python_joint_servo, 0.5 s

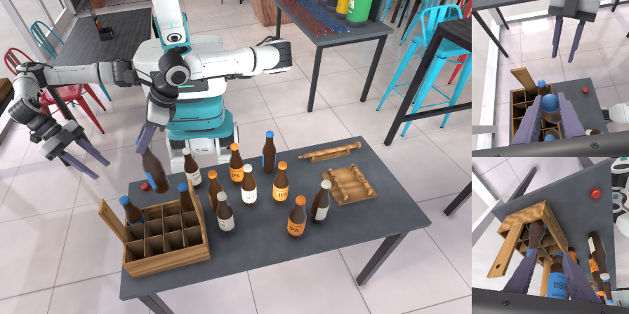R joints 129 73 -119 107 -54 68 -43, 452 -253 296, 18 55 -82, -94 33 1, 48. L joints 122 21 -95 83 -51 67 -17, 475 -68 417, 10 -56 -82, -98 -18 1, 29. Torso joints 352. Base. Camera 1031 239 936, -68 -5 -73, 1 100 -7
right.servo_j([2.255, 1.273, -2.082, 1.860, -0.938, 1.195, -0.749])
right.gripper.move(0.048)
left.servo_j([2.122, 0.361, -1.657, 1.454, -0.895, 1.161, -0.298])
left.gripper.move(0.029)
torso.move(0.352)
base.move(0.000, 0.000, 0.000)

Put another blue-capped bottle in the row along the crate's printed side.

right.servo_j([2.255, 1.275, -2.081, 1.862, -0.938, 1.195, -0.749])
left.servo_j([1.982, 0.207, -1.708, 1.315, -0.977, 1.051, -0.343])
left.gripper.move(0.000)
